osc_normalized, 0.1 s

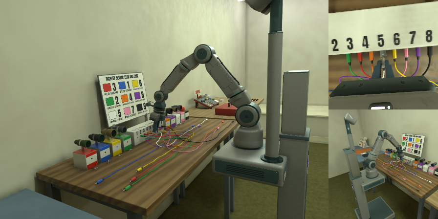R 607 57 58, 25 1 -97, 4 -100 0, 11. Base. Camera -228 1177 440, 55 -81 -18, -83 -55 -5

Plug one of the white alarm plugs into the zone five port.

[0.004, 0.000, -0.004, 0.000, 0.000, 0.000, 0.99, 0.000, 0.000, 0.000]
